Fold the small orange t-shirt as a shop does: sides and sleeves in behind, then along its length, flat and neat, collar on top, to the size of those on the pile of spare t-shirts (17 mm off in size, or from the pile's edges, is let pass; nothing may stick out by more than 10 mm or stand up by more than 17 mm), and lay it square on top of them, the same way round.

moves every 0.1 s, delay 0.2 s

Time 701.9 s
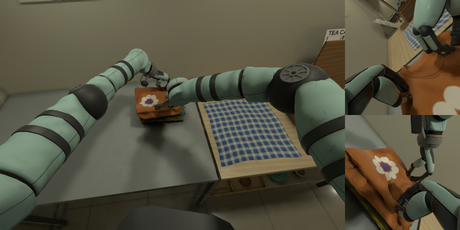C552 R497629363500600500478500598000t513535602i517547604m504546603e556550303 L488629394498600507407501463009t512471604i518450605m504449605e447571315 E508546

Rt501507498i501494498m500499500
Rt500502500i500497500m500500501
R501499499t500501500i499498500 L500499496
R501500499t500499500i500499500 L500500496
R501501498t500499500 L500500497t501500500
R501501498m500501500 L501500497
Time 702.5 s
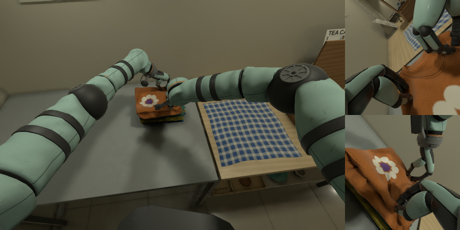C552 R497629364500600500478500598000t513534603i517547605m503547604e556550303 L488629394498600507407500463011t512473604i518449606m504449605e447571315 E508546

Rt499498501i500500501
R500500499m500501501
R500501499i500501500 L500500497t500500501
Li500499500
Ri500501500
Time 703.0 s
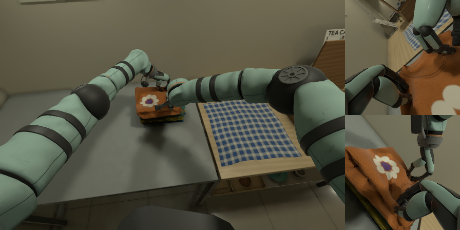C552 R497630364500600500478500598002t513532603i518547605m503547604e556550303 L488630394498600507407501463010t513473604i518449606m504449605e449570316 E508546

R501500499
Lt501500500
hold
Li501498500
L500500497500499500500
L501500497t501500499m500500501
R502500498 L502500497501499500500
